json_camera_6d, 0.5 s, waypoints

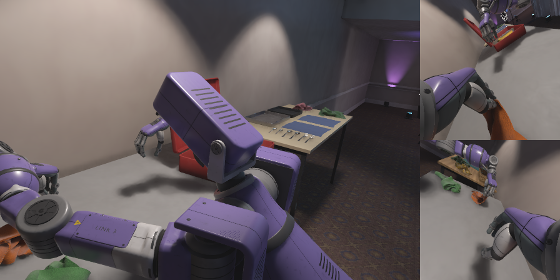R -231 51 1133, -16 96 23, -83 -1 -55, 37, tips 15 21 124, 21 72 125, 4 73 126, -12 72 122. L -480 170 896, -2 88 48, -34 44 -83, 0, tips 15 -37 124, 22 -50 126, 5 -49 125, -13 -47 122. Base. Camera 604, 9 -95 -31
{"right": {"position": [-0.231, 0.051, 1.133], "rotation": [0.528, 0.278, -0.802, -0.834, -0.008, -0.552], "gripper": 0.037, "thumb": [0.015, 0.021, 0.124], "index": [0.021, 0.072, 0.125], "middle": [0.004, 0.073, 0.126], "ring": [-0.012, 0.072, 0.122]}, "left": {"position": [-0.480, 0.170, 0.896], "rotation": [0.938, 0.182, -0.294, -0.345, 0.441, -0.829], "gripper": 0.000, "thumb": [0.015, -0.037, 0.124], "index": [0.022, -0.050, 0.126], "middle": [0.005, -0.049, 0.125], "ring": [-0.013, -0.047, 0.122]}, "base": [0.000, 0.000, 0.000]}

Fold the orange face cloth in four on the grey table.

{"right": {"position": [-0.226, 0.056, 1.133], "rotation": [0.362, 0.104, -0.926, -0.911, -0.173, -0.375], "gripper": 0.037, "thumb": [0.015, 0.021, 0.124], "index": [0.021, 0.072, 0.125], "middle": [0.004, 0.073, 0.126], "ring": [-0.012, 0.072, 0.122]}, "left": {"position": [-0.466, 0.118, 0.880], "rotation": [0.935, 0.182, -0.303, -0.353, 0.533, -0.769], "gripper": 0.000, "thumb": [0.022, -0.083, 0.096], "index": [0.018, -0.023, 0.109], "middle": [0.005, -0.035, 0.117], "ring": [-0.013, -0.047, 0.122]}, "base": [0.000, 0.000, -0.001]}
